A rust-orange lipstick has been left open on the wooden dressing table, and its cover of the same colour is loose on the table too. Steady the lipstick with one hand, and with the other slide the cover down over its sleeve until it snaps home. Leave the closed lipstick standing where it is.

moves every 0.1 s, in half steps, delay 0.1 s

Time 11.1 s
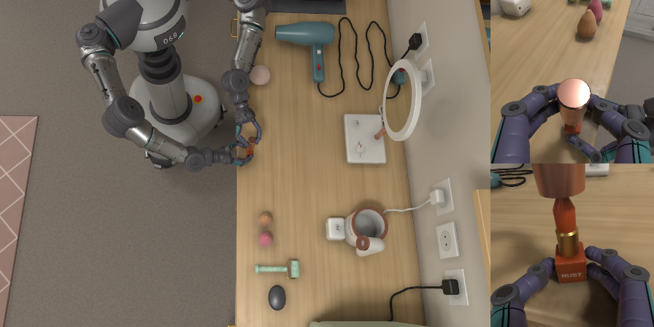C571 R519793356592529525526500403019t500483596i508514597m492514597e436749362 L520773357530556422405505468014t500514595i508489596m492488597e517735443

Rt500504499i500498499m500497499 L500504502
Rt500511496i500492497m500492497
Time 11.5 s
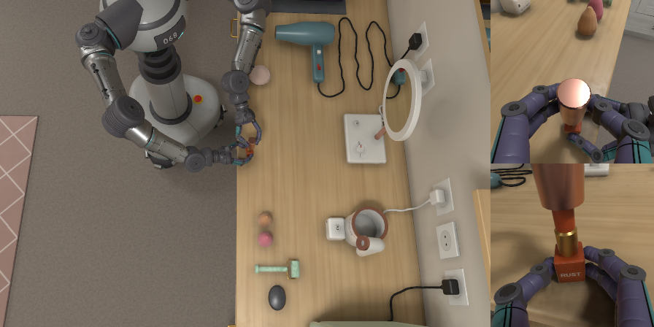C571 R519793356592529525526500403017t500485596i508513597m492513597e436749362 L520774357530555422405505468014t500514595i508489596m492488597e517735443

Rt500519491i500485494m500485494
L500500500500500498500t500488496m500513495
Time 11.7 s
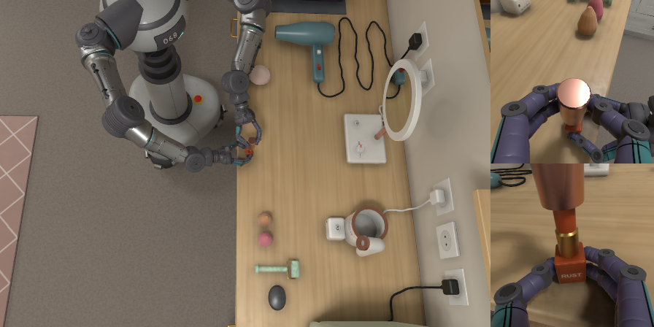C571 R519793356592529525526500403016t500485596i508512596m492512597e436749362 L520774357530555422406505468014t500514595i508489596m492488597e517735443

L498506500502500496500
L494512498502500496500
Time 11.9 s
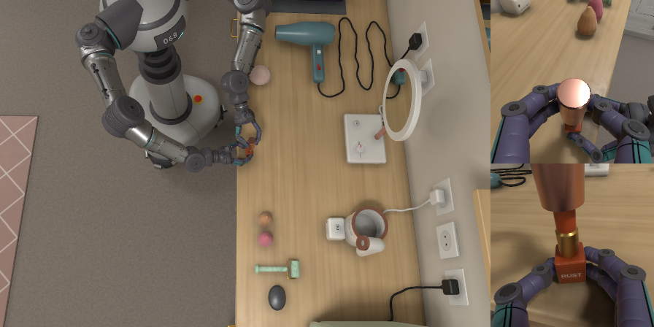C571 R519793356592529525526500403016t500485596i508512596m492512597e436749362 L520774357530555422406506468014t500514596i508489596m492488597e517735443

L492512498502500494500
L496512500502500492500
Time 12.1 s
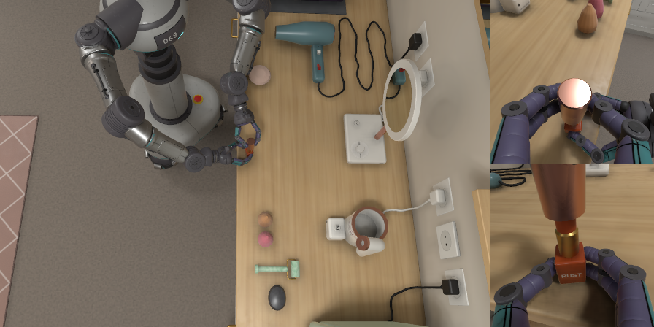C571 R519793356592529525526500403016t500485596i508512596m492512597e436749362 L519776357531555423406508468014t500514596i508490596m492488597e516736442

L498512500
L498508500
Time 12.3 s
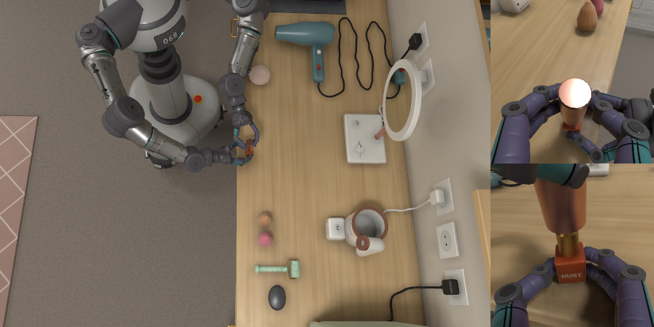C571 R519793356592529525526500403016t500485596i508512596m492512597e436749362 L519777357533555423406511468014t500514596i508490596m492488597e516737441

L500504502500500498500
L502502502502500496500
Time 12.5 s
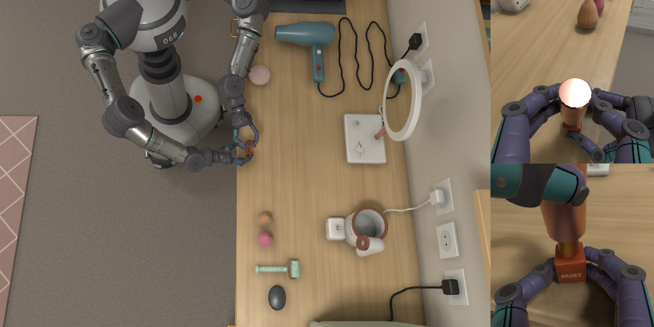C571 R519793356592529525526500403016t500485596i508512596m492512597e436749362 L519778357533555423406512468014t500514596i508490596m492488597e516737441

L502502500502500496500
hold
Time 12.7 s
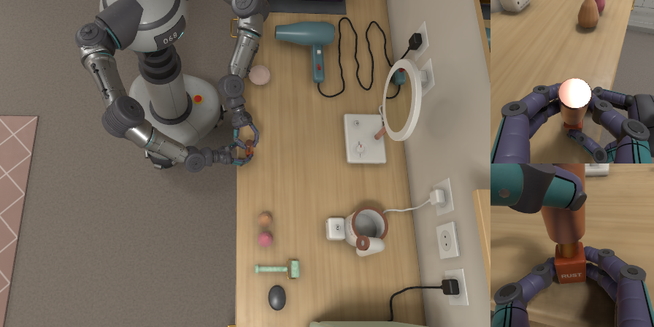C571 R519793356592529525526500403016t500485596i508512596m492512597e436749362 L519778357534555424406513468014t500514596i508490596m492489597e516737441

L502502502498500504500
L504502502497500510500
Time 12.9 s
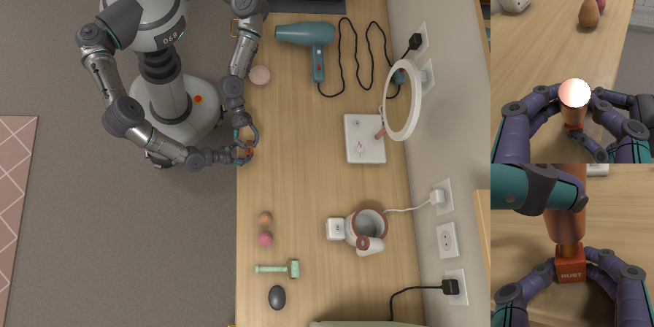C571 R519793356592529525526500403016t500485596i508512596m492512597e436749362 L519779357533555423406512468014t500514596i508490596m492489597e516737441

L502500502497500510500
L500500500498500508500
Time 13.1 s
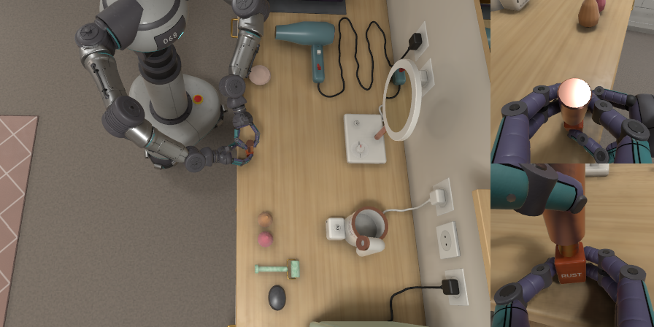C571 R519793356592529525526500403016t500485596i508512596m492512597e436749362 L519779357531555423406508468014t500514596i508490596m492489597e517738442

L500502500500500506500
hold
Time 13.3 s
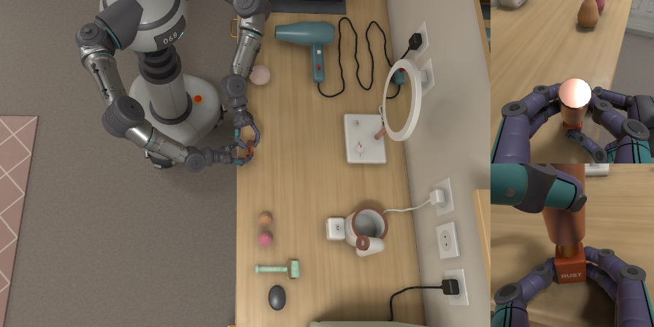C571 R519793356592529525526500403016t500485596i508512596m492512597e436749362 L519779357530556423406506468014t500514596i508490596m492489597e517738442

hold
hold
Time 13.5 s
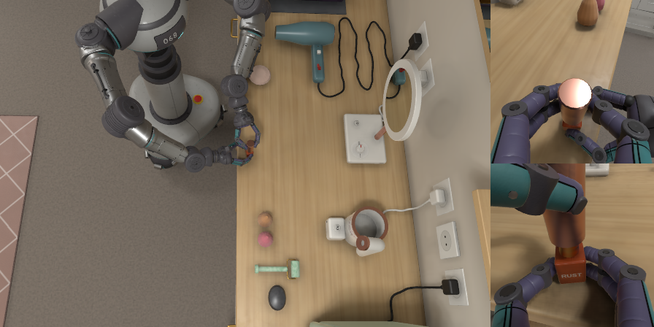C571 R519793356592529525526500403016t500485596i508512596m492512597e436749362 L519779357530556423405506468014t500514596i508490596m492489597e517738442

L500504500t500480490i500514493m500517491
L500510500500500502500t500476486i500518491m500521489
L500512500t500476486
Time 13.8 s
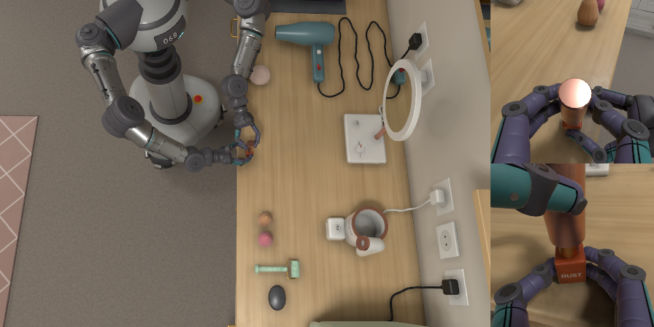C571 R519793356592529525526500403016t500485596i508512596m492512597e436749362 L519780357530556423405505468013t500514596i508490596m492489596e517739442

L500512500t500476486m500522488
L498512500
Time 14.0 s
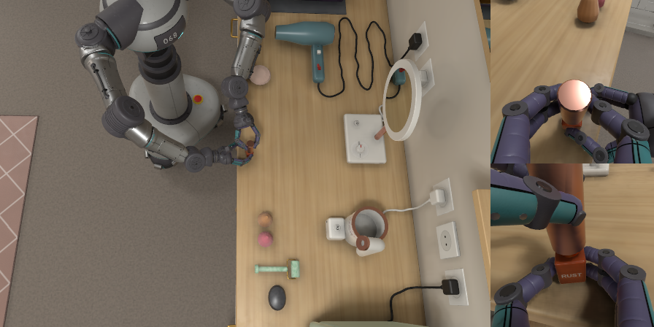C571 R519793356592529525526500403016t500485596i508512596m492512597e436749362 L519781357529556423405505468012t500513595i508491596m492489596e518739442

L498510500
L500508500
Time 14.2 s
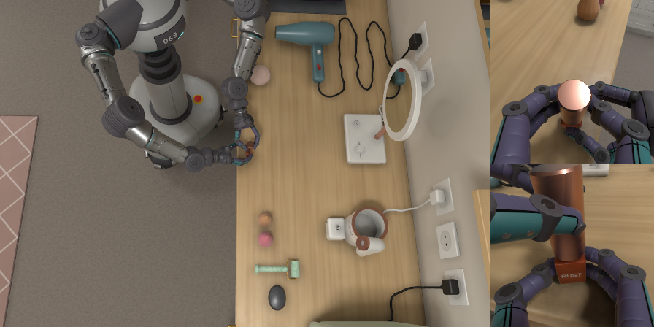C571 R519793356592529525526500403016t500485596i508512596m492512597e436749362 L519782357529556423405505468012t500513595i508491596m492489596e518740441

L500510500
L500510500
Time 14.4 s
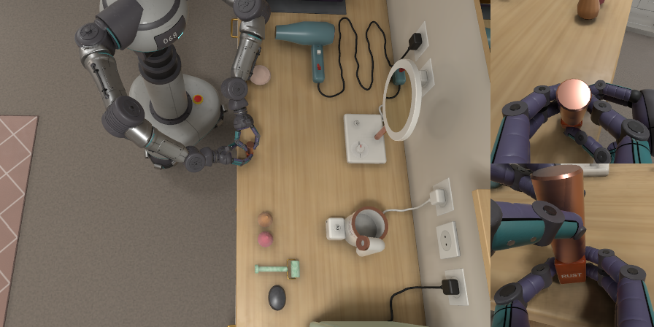C571 R519793356592529524526500403016t500485596i508512596m492512597e436749362 L519783357529556422405505468012t500513595i508491596m492489596e518740441

L500510500
hold
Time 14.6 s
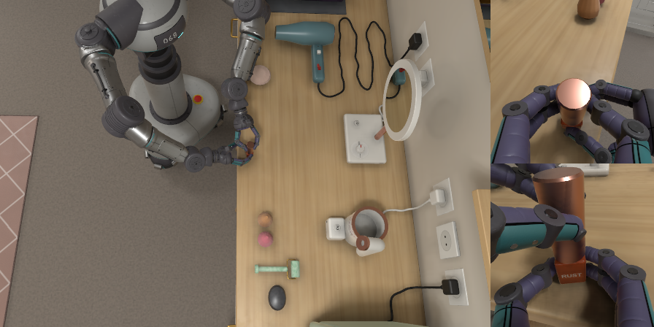C571 R519793356592529524526500403016t500485596i508512596m492513597e436749362 L519783357529556422405505468012t500513595i508491596m492489596e518741441

hold
Rt500510496i500492497m500492497 L500502500t500487495i500510496m500512495
Rt500499500i500499500m500499500 L498498500500500500500t500501500i500501500m500501500
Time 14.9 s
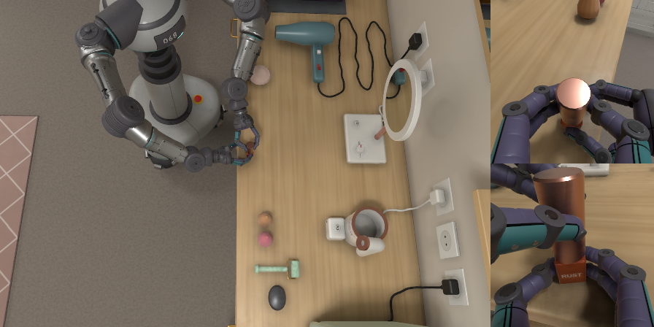C571 R519793356592529525526500403016t500485596i508512597m492513597e436749362 L519783357529556422405505468013t500513595i508490596m492488596e518740441

Ri500501500m500501500 L498498500i500499500m500499500
L500498500
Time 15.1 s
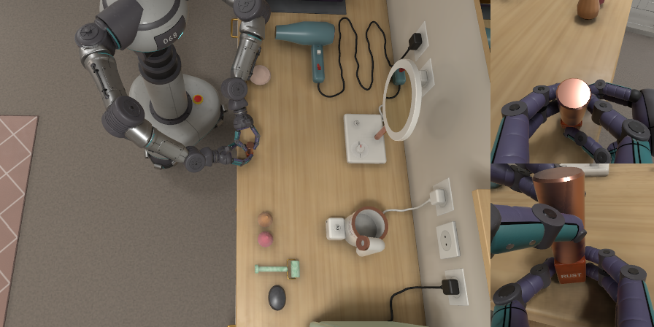C571 R519793356592529525526500403019t500483596i508514597m492514597e436749362 L519783357529556422405505468016t500515595i508489597m492487597e518740441

Rt500500499i500501500m500501500 Lt500500499
R498498500t500499500i500501500m500501500 Lt500501500i500500499m500499500
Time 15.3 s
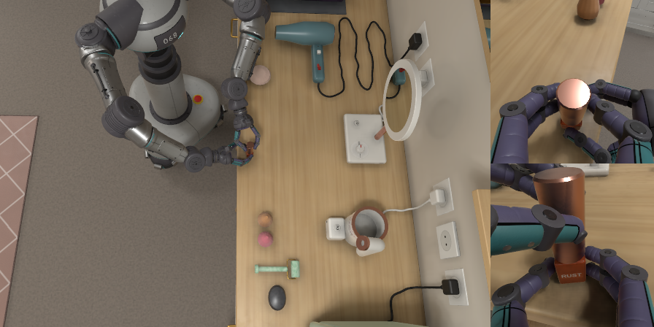C571 R519793356592529525526500403020t500483596i508514597m492514597e436749362 L519783357529556422405505468017t500515595i508488597m492486596e518740441

R494496498t500495500i500505500m500505500 L498492504t500504500i500495500m500495500
R488490497t500492500i500509500m500509500 L496482508t500510501i500488500m500490500
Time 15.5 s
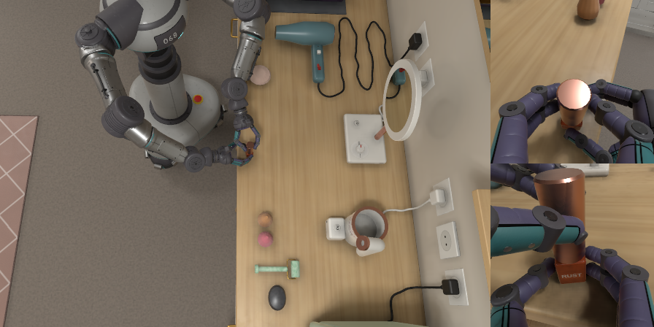C571 R518793356592529525526500403025t500481596i508517597m492517597e436749362 L519781357529556422405505468021t500518595i508486596m492484597e518740442

R476480495t500489500i500511500m500511500 L495468516t500512500i500486500m500488500
R466474494t500489500i500512500m500512500 L491454524t500510500i500488500m500489500
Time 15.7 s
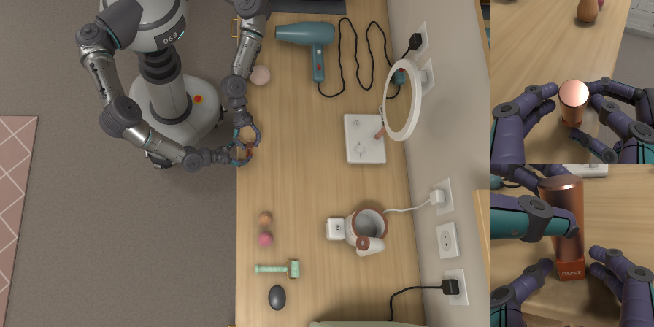C571 R515790355592529524526500403038t500474596i508523597m492523597e433747361 L518777359529556422405505468037t500525596i508477596m492477597e518737443

R457468490t500489500i500512500m500511500 L490442531m500493500
R455466488t500494500i500508500 L488438531
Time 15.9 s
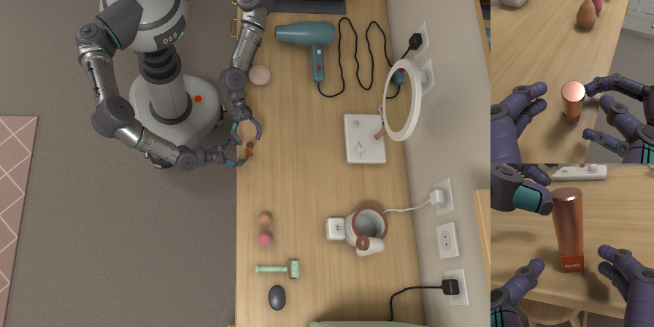C571 R510787354592529524526500403051t500468596i508530597m492530597e428744360 L517771363529556422405505468045t500529596i508473596m492472597e519732446

R462472492t500497500 L489444527
R472478493 L493458522
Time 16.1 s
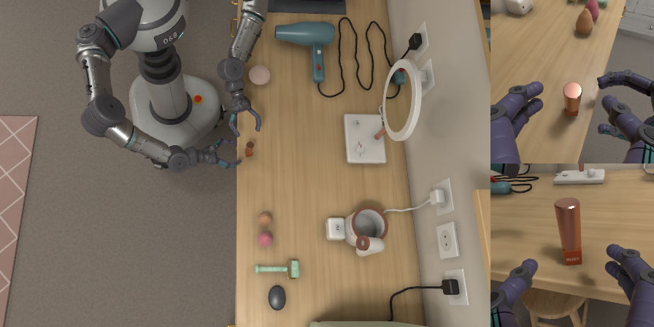C571 R507784353592529524526500403054t500467596i508532597m492532597e424741359 L516766365529556422405505468046t500529596i508472596m492472597e519727449

R486488497 L497478512
L498492504
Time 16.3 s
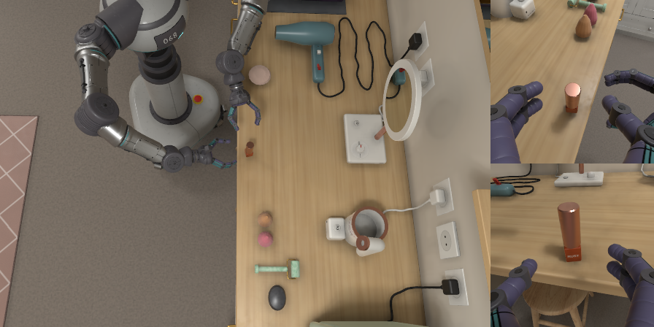C571 R505783353592529525526500403055t500466596i508533597m492532597e422739359 L516763366529556422405505468046t500529596i508472596m492472597e520726451

Rm500501500
L500500500
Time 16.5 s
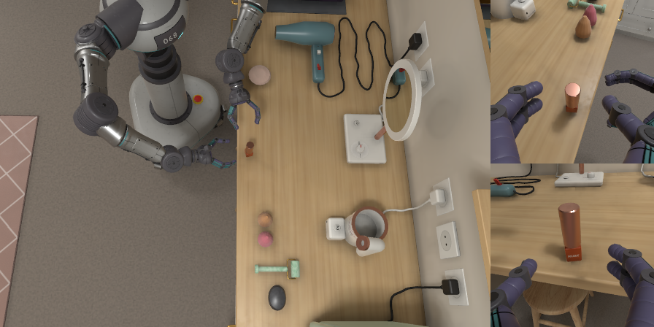C571 R505783353592529525526500403055t500466596i508533597m492533597e422739359 L515763366529556422405505468046t500529596i508472596m492472597e519725451

hold
hold
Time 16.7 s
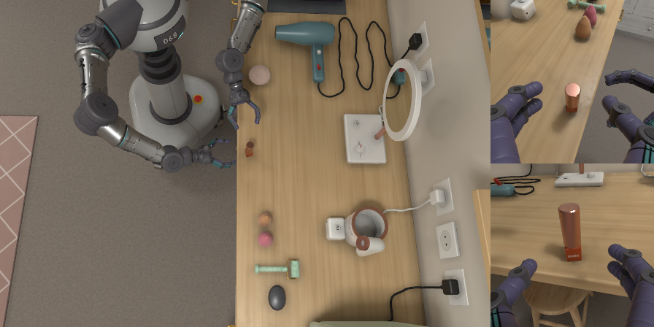C571 R505783353592529525526500403055t500466596i508533597m492533597e422739359 L516763366529556422405505468046t500529596i508472596m492472597e519725451

hold
hold
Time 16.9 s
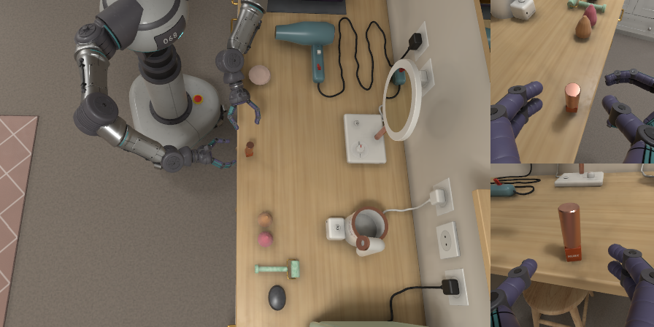C571 R505783353592529525526500403055t500466596i508533597m492533597e422739359 L516763366529556422405505468046t500529596i508472596m492472597e519725451

hold
hold
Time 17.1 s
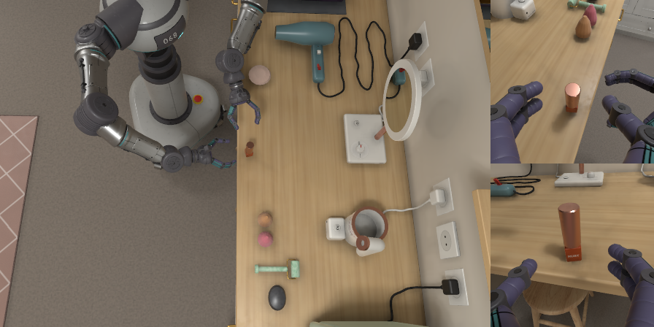C571 R505783353592529525526500403055t500466596i508533597m492533597e422739359 L516763366529556422405505468046t500529596i508472596m492472597e519725451

done
